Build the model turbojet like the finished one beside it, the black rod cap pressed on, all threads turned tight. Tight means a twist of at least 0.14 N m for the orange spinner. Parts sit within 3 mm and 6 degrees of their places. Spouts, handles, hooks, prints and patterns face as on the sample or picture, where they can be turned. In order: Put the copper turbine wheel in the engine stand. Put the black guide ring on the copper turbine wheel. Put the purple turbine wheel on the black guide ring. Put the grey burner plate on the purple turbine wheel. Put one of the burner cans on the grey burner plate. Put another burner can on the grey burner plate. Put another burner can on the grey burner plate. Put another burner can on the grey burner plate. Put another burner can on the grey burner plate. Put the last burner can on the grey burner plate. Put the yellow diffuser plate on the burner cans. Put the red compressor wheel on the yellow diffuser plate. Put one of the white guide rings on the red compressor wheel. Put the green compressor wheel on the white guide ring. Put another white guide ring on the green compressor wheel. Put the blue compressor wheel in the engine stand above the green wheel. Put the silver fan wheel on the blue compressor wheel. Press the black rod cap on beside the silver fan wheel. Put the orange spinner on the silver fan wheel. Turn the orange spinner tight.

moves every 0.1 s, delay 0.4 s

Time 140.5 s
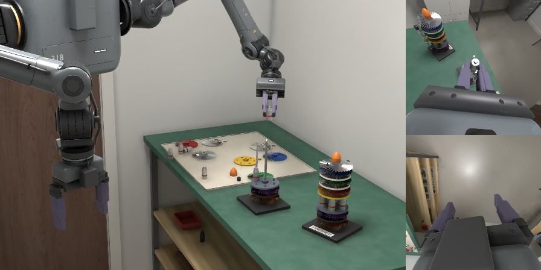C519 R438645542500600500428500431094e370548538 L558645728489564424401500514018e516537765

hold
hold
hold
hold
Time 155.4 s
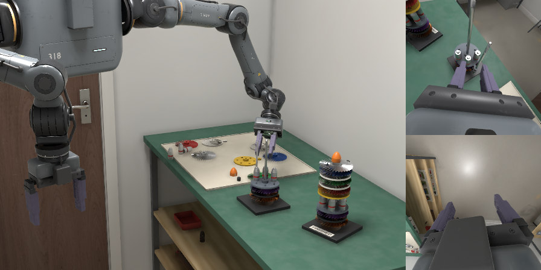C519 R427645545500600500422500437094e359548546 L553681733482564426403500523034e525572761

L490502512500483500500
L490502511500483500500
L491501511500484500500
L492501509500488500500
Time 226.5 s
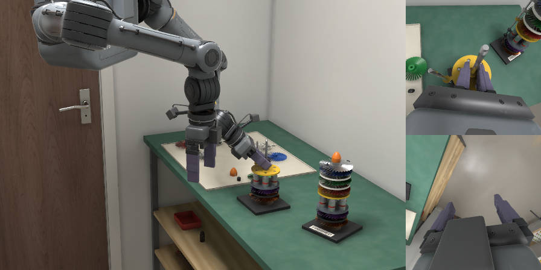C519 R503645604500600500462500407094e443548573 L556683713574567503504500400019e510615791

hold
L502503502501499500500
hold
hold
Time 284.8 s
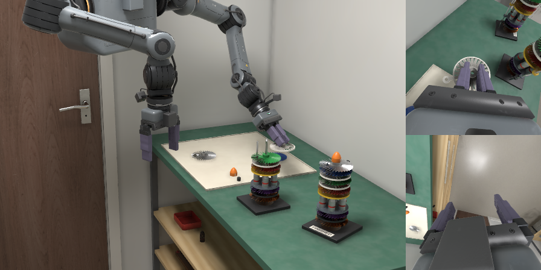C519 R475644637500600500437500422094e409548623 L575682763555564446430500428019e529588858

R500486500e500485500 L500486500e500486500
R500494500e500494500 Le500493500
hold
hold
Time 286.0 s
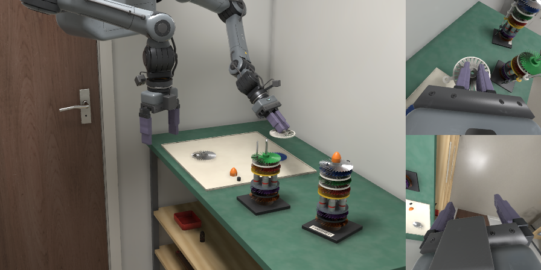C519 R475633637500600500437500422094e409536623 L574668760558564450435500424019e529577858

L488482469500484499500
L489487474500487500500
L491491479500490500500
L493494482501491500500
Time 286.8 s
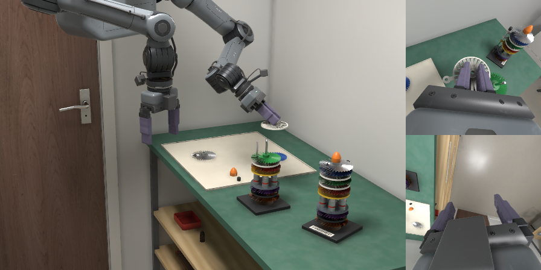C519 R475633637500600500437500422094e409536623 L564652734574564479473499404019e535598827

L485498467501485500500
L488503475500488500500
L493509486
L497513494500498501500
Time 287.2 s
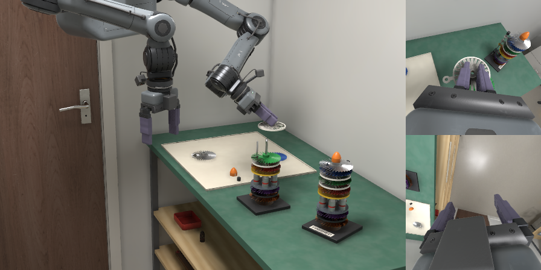C519 R475633637500600500437500422094e409536623 L561649723577564492490500401019e547588801

hold
L500502500
hold
hold
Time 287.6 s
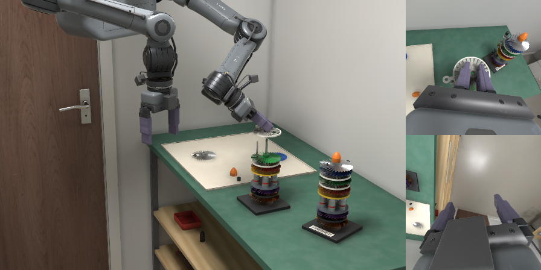C519 R475633636500600500437500422094e409536623 L556652713577564503504500400019e543590784

hold
L501502500
L501505500
L501506500
L500505500
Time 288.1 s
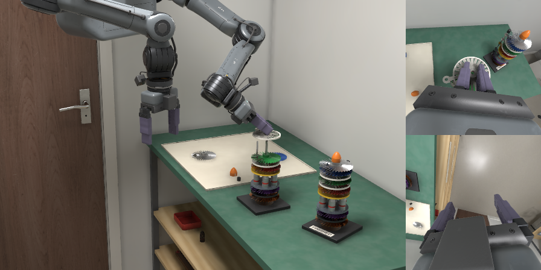C519 R475633637500600500437500422094e409536623 L556653713576564504505500400019e542592784

L500505500
L500505499500500503500
L501505499499500505500
L501505500499500505500
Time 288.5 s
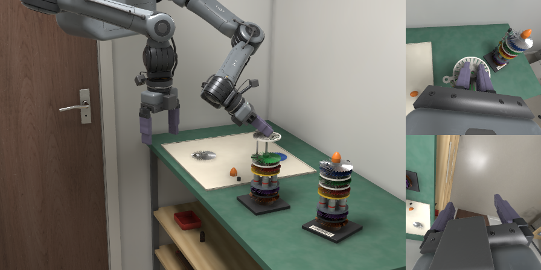C519 R475633637500600500437500422094e409536623 L556655713577564504504500400019e541593784

L501505501500500503500
L501504500
L500503500500500499500
L500503500500500497500
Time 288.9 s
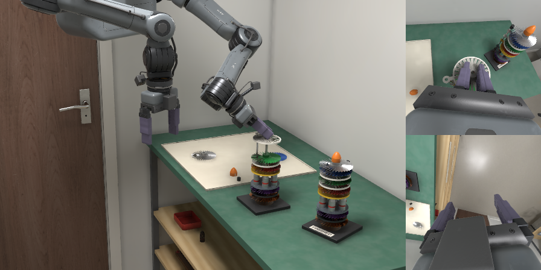C519 R475633637500600500437500422094e409536623 L557657713574567503505500400019e539597786

L500504500500500495500
L500504500500500495500
L500504500500500497500
L500504500
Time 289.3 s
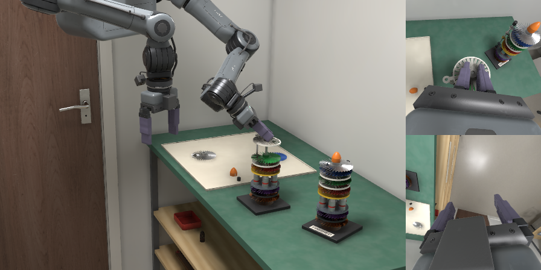C519 R475633637500600500437500422094e409536623 L557659713572569503505500400019e537600788

L500505500
L500505500
L500505500
L500505500
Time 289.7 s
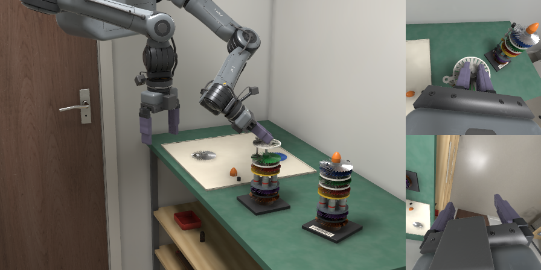C519 R475633637500600500437500422094e409536623 L557661713577564503505500400019e538598785

L500506500
L500505500
L500505500
L500505500
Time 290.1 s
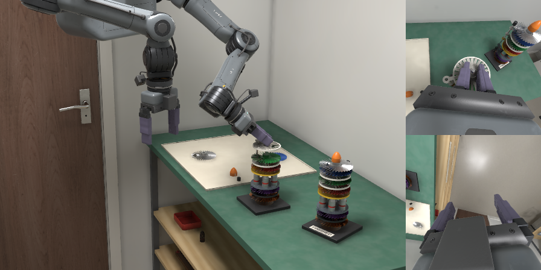C519 R475633637500600500437500422094e409536623 L557663713577564503505500400019e537599785

L500505500
L500505500
L500505500
L500505500
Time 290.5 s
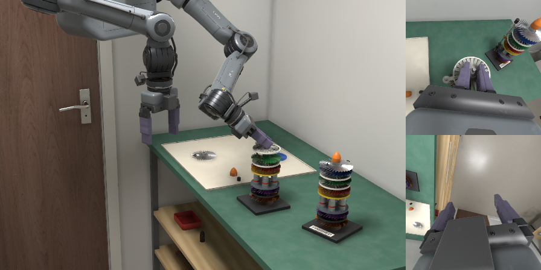C519 R475633637500600500437500422094e409536623 L557665713577564503505500400019e535601785

L500505500
hold
hold
L500500500500500500515
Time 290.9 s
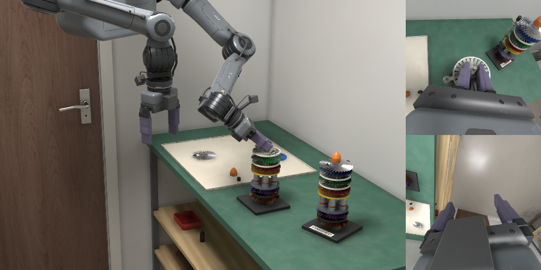C519 R475633637500600500437500422094e409536623 L557668713577564503505500400019e534603786

hold
hold
hold
hold
L496496499
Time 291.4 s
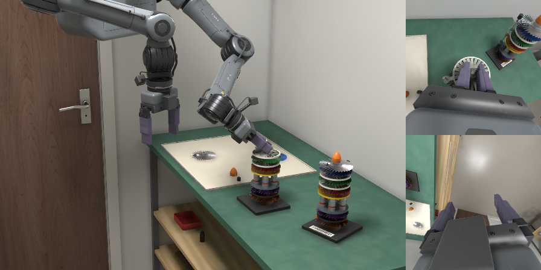C519 R475633637500600500437500422094e409536623 L557669713577564503505500400019e533604786

L490491499e506489488
L483485500e512480483
L477480503500501500500e517473485
L483482512501502500500e519475500
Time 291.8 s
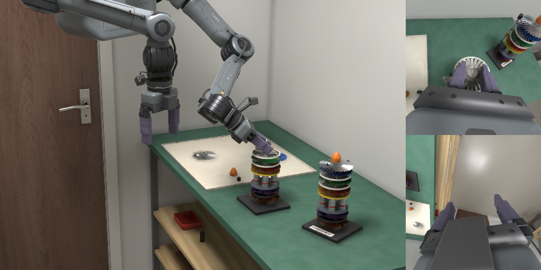C519 R475633637500600500437500422094e409536623 L557669713577564503505500400034e533604786

L497490522501504500500e518483518
L511500531500507500500
L522507536500509500500
L527512540500509500500
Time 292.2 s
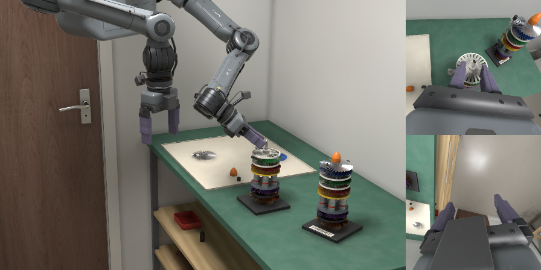C519 R475633637500600500437500422094e409536623 L549663713577564502503499400034e538596780

L528514540500510500500
L528514541500510500500
L527514543500510500500
L525514543500510499500e477495572
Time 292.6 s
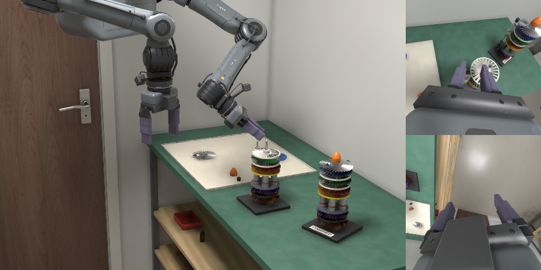C519 R475633637500600500437500422094e409536623 L553662726577564495494500400034e544591794

L522516543500511499500
L518518543499511500500
R500500500 L516519544499510500500
L513521545500510500500
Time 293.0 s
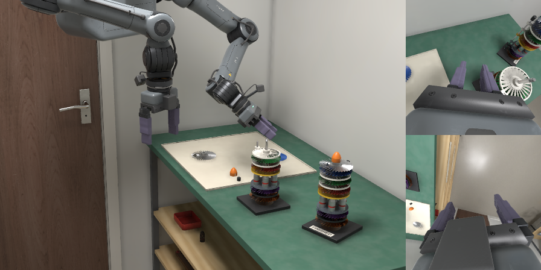C519 R475633637500600500437500422094e409536623 L564668744575564484479500402034e538595827

L509522545500510501500
L507522545500510501500
L504523544500510500500
L502524544500510500500
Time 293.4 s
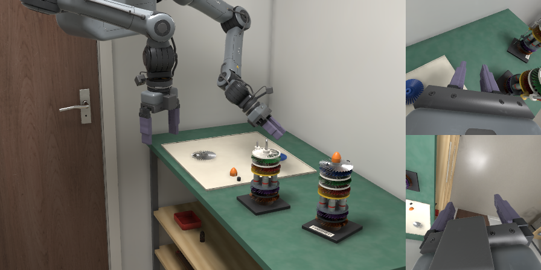C519 R475633637500600500437500422094e409536623 L573675763572564472464500407034e533586848

L501525545500510500500
L500525545500510500500
L498525544500510500500
L499525543500509500500
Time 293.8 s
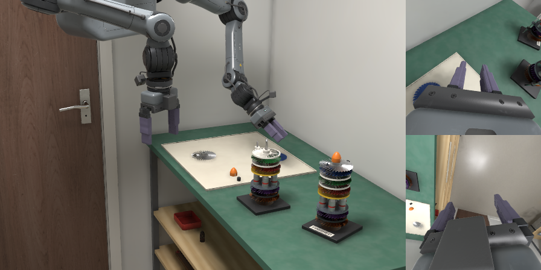C519 R475633637500600500437500422094e409536623 L576685783567564462450500413034e531579856

L500525542500509500500
L499523531500507500500
L499519516500503500500
L500512506500501500500
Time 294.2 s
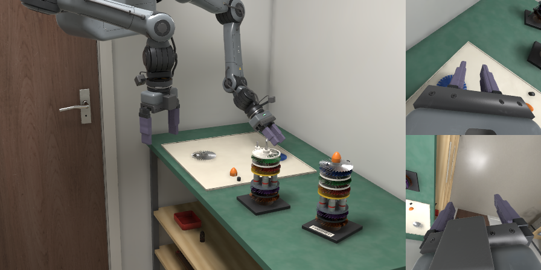C519 R475633637500600500437500422094e409536623 L576696803560564452437500422034e528580858

hold
hold
hold
L500502500
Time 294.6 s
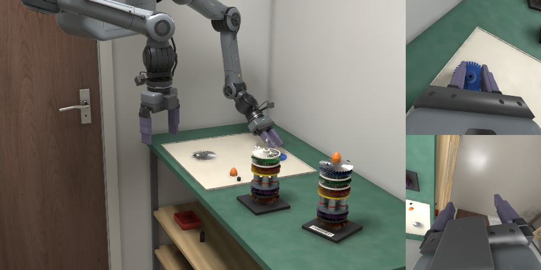C519 R475633637500600500437500422094e409536623 L575706817554564446430500429034e524588856

L500506500
L499511499
L499513499
L499512500
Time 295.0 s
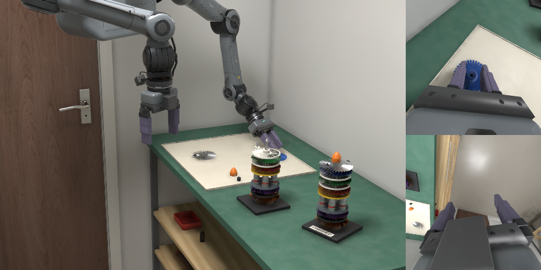C519 R475633637500600500437500422094e409536623 L576707817554564446430500429034e524589856

L500507500
hold
hold
L500500500500500500466
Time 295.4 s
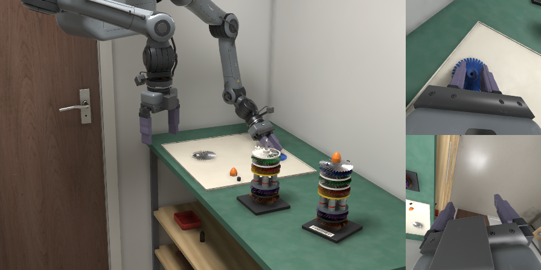C519 R475633637500600500437500422094e409536623 L575712817554564446430500429034e522594853

hold
hold
hold
hold
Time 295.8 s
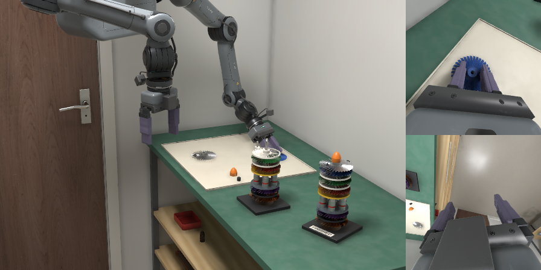C519 R475633637500600500437500422094e409536623 L575713817554564446430500429034e521596852

hold
L500499500
L500493498500501500500
L500485494500503500500
L498479484500507500500
L494477472500512500500
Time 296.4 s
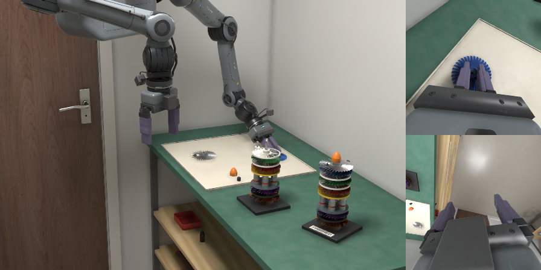C519 R475633637500600500437500422094e409536623 L575713817554564446430500429019e521596852

L492475463500516500500
L491473459500519500500
L491472459500519500500e515475500
L491473459500519500500
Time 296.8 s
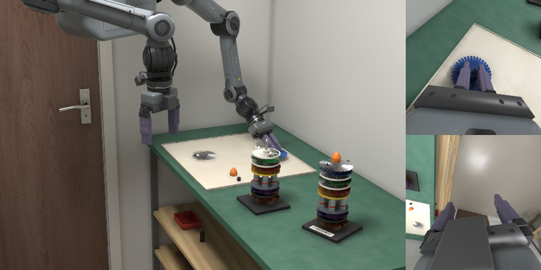C519 R475633637500600500437500422094e409536623 L575708814552564443426500433019e524589855

L491473459500519500500
L490473460500519501500
L491472460500519501500
L491472460500519500500
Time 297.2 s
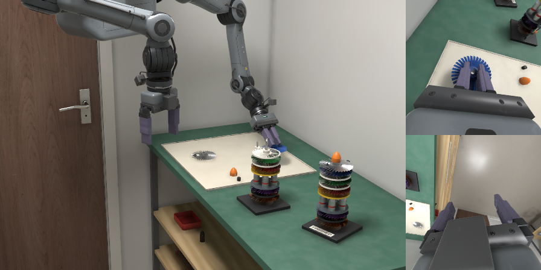C519 R475633637500600500437500422094e409536623 L571696797535564432411501454019e530578856

L491472460499519500500
L491472460500519501500
L491473460500519500500
L491474460500518500500
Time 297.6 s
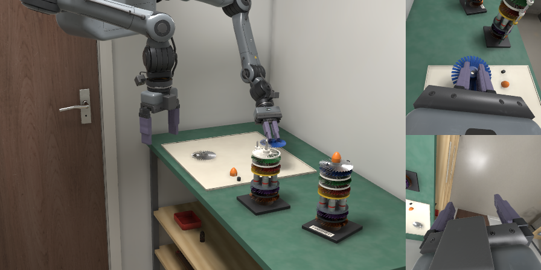C519 R475633637500600500437500422094e409536623 L567684779515565425402500481019e534570856

L490475461500518501500
L491475460500519500500
L491477460500519500500
L490478459500519500500
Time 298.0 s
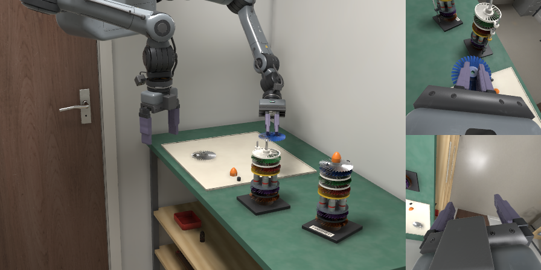C519 R475633637500600500437500422094e409536623 L563672761493564424401501510019e538567853

L491480459500518500500e520496459
L491482458501518500500e519496453
L491483457501519500500e516498448
L490486458500518500500e514497445
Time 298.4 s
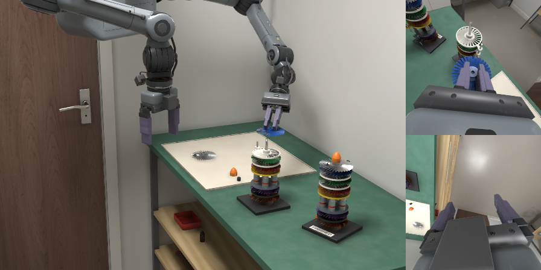C519 R475633637500600500437500422094e409536623 L559661743471564429407501538019e545567843

L492490464500515500500
L494496472500512500500
L496505483500507500500
L498511493500503500500
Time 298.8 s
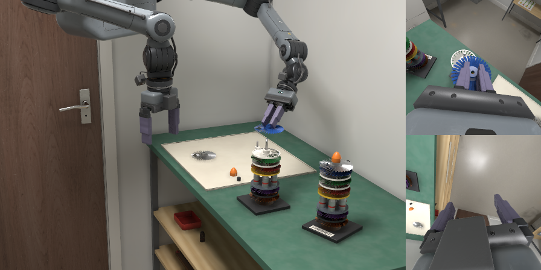C519 R475633637500600500437500422094e409536623 L555653725452564440422500562019e553566823

L500509499
hold
L500500500
hold
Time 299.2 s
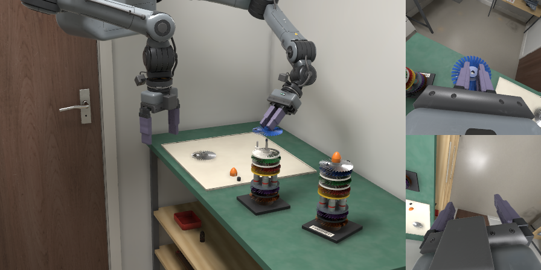C519 R475633636500600500437500422094e409536623 L553651712442564450435500576019e555565804

hold
L500502500
L500505500
L500506500
